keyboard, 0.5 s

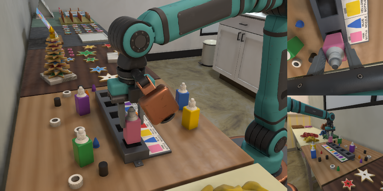R -26 351 555, 1 100 1, 94 -1 35, 39. Base. Camera 454, 1 44 90, 100 -2 0

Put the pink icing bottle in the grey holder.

> a1 f30 w1 x4
